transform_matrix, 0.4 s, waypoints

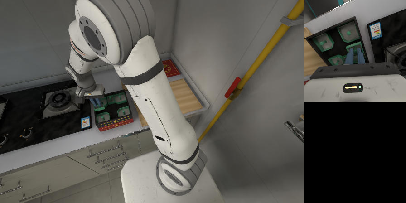R 467 258 125, 0 0 -100, 26 97 0, 11. Base. Camera -7 126 688, 57 -19 -80, -32 -95 0
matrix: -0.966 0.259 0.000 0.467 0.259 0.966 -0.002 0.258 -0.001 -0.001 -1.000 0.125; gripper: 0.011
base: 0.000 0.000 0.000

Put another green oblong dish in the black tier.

matrix: -0.966 0.259 0.000 0.468 0.259 0.966 -0.002 0.259 -0.001 -0.001 -1.000 0.107; gripper: 0.006
